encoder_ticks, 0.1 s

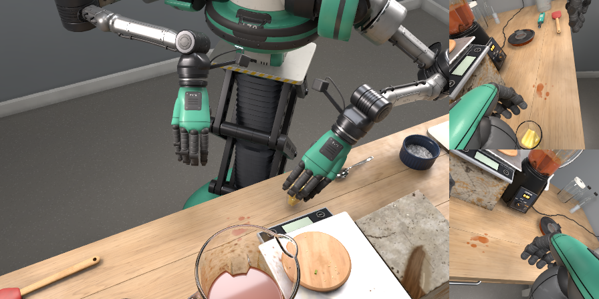R joints 92 36 -88 120 -124 76 -113, 439 1 158, 0 0 -100, 94 34 0, 63, tips 15 8 124, 21 86 125, 4 86 125, -12 87 122, -28 88 109. L joints -2 62 3 130 70 -65 26, 397 213 104, -10 -33 -94, -97 26 1, 67, tips 15 -6 125, 21 -88 126, 4 -87 125, -12 -87 122, -28 -89 109. Torso joints 322. Camera 1017 274 822, -64 -24 -73, -35 94 0
3100,2463,1049,3412,643,2911,764,63,15,8,124,21,86,125,4,86,125,-12,87,122,-28,88,109,2024,2750,2083,3532,2842,1307,2349,67,15,-6,125,21,-88,126,4,-87,125,-12,-87,122,-28,-89,109,322

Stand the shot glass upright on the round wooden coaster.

3099,2463,1049,3411,643,2911,764,63,15,8,125,21,86,125,4,85,126,-12,87,122,-28,88,110,2004,2736,2066,3515,2822,1334,2322,67,15,-9,125,21,-87,126,4,-85,125,-12,-87,122,-27,-89,109,322
